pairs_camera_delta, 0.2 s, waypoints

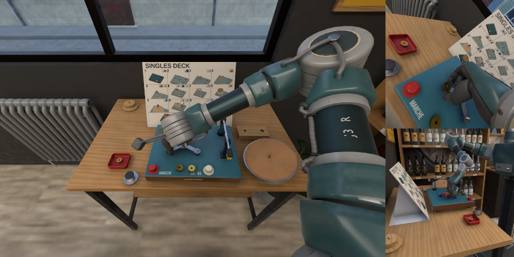R -91 74 576, 1 70 72, -42 -65 63, 19, tips 15 23 125, 15 70 125, 7 44 74, -10 40 66, -21 39 59. Base. Camera 1344, 0 -70 -71

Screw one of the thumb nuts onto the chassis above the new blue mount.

position x=+1 y=+0 z=+0 rotation rx=-0.1 ry=+0.1 rz=+0.3 grip=+1 thumb thumb_x=+0 thumb_y=+1 thumb_z=+0 index index_x=+0 index_y=+0 index_z=+0 middle middle_x=+0 middle_y=+0 middle_z=+0 ring ring_x=+0 ring_y=+0 ring_z=+0 little little_x=+0 little_y=+0 little_z=-1 | base forward=+0 left=+0 turn_left=+0.0
